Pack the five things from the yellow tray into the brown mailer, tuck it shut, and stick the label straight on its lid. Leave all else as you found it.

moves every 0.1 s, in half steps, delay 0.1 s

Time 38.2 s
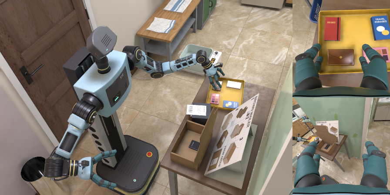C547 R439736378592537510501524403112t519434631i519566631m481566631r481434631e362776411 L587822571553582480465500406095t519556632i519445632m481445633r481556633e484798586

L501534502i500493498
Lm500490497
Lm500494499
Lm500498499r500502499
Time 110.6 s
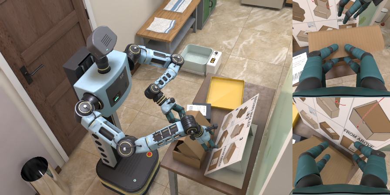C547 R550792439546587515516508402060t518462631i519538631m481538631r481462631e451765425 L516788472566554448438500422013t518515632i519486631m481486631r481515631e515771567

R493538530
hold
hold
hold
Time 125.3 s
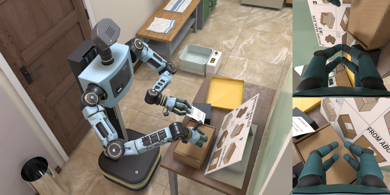C547 R539799446558576530549497413011t518486631i519514631m481514631r481486631e433775425 L527791488590533471470595511000t518506629i519496630m481496630r481506630e502791573

R470502422508462497500 L505498363507526521500e493474410
R472502429507464496500 L504506372507526521500e491472417
R480502452505474496500 L501508409505520515500
R487502475 L499504452
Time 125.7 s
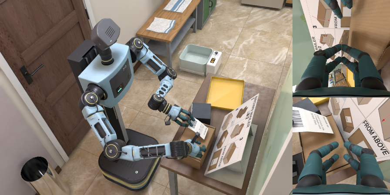C547 R533799431550572547569500427011t518486631i519514631m481514631r481486631e432772423 L529790463580545461461589521000t518506629i519496630m481496630r481505630e501786555

L499502484
L499500496
hold
hold
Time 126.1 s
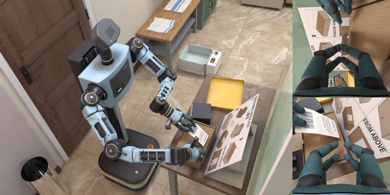C547 R532799430549571550572500430011t518486631i519514631m481514631r481486631e433771423 L529790459578547458459588523000t518506629i519496630m481496630r481505630e501785554

hold
L497518503501502502500
L493534504501502504500
L486546509505500509500
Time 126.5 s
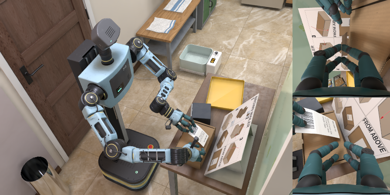C547 R532800429549572550571500430011t518486631i519514631m481514631r481486631e433771423 L529791459578547458459588524000t518506629i519496630m481496630r481505630e501786554

R500502506 L480546511509500516500t500478486m500537468
R511504526 L479546513512500523500
R521506550501500497500 L480546511513500527500
R529506568503500497500 L486546509516500530500
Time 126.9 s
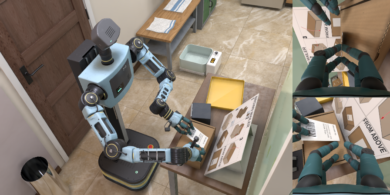C547 R533800431549572550571500430011t518486631i519514631m481514631r481486631e434772424 L526799460572556460451583528000t518506629i519496630m481496630r481505630e498788555

R532506576 L490542508516500530500
R532506578503500497500 L493530504512500523500
R532508576504500494500
R526514565
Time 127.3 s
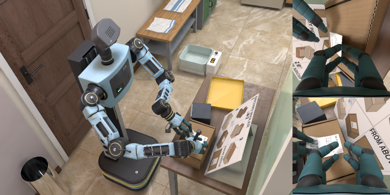C547 R538801442550570551572500430011t518486631i519514631m481514631r481486631e436774426 L524806461564569465440572534000t518506629i519496630m481496630r481505630e497789553

R518520549
R510528530
R505532515
R500526506497500492500
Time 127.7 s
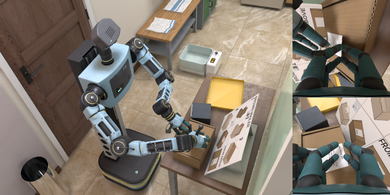C547 R542804451551569552571500430011t518486631i519514631m481514631r481486631e439776430 L524806461562571466438571535000t518506629i519496630m481496630r481505630e497789553

R497516503494500489500
R494508502494500489500
hold
hold
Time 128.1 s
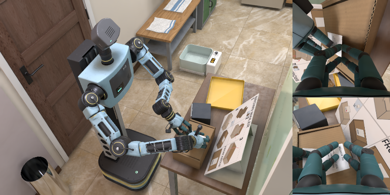C547 R542806452554567551571496430011t518486631i519514631m481514631r481486630e437778430 L524806461562571466438571535000t518506629i519496630m481496630r481505630e497789553

Rr500499501
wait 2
L499500503t500488495i500521487m500522487r500481489
L499498503t500501500i500501500m500499500r500499500
L497496503t500502500i500498500m500498500r500502500
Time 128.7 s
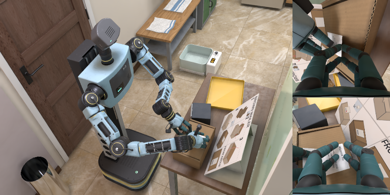C547 R542806452555567551571494430011t518486631i519514631m481514631r481487630e436779430 L524806461562571466438571535000t518506629i519496631m481496630r481506630e497789553

Rr500498502 Lt500504500i500496500m500496500r500504500
L495498504t500506500i500491500m500492500r500507500
L495500504t500508501i500490500m500491500r500508501
L493502504t500509501i500493500m500494500r500508501
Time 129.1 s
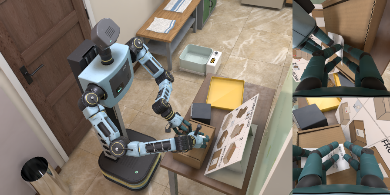C547 R542806451555567551571494430011t518486631i519514631m481514631r481487631e436779430 L523806462562571466438571535003t518510630i519492631m481491631r481509630e497789553

L491502505t500507501i500497500r500507501
L489500506t500506501
L487500506t500498500i500505499m500504499r500496499
L487500506t500490497i500513495m500513495r500486495
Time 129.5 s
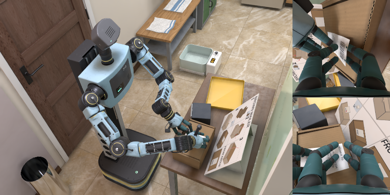C547 R542806451555567551571495430011t518486631i519514631m481514631r481486632e436778430 L523806462562571466438571534018t518519631i519485631m481485631r481517631e497789553

Rr500499500 L487500506t500483494i500522490m500522490r500476490
L487500506t500486494i500520490m500520490r500479490
L486500509t500496499i500507497m500509496r500491496
Rr500501500 L482498510t500501500i500502499m500504498r500496498e503498503
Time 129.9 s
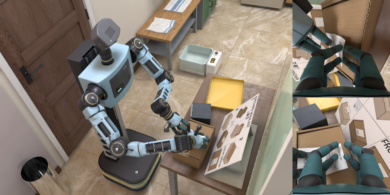C547 R542806451555567551571495430011t518486631i519514631m481514631r481484632e436778430 L522806463562571466438571535000t518509628i519496627m481494628r481507629e497790554

L479498511t500503501i500499500m500501500r500499500
Rr500503500 L473496513t500504501i500497501m500499500r500502500
Rr500503500 L470498516t500504501i500495502m500497501r500503501
L468496517t500504501i500495502m500496501r500504501
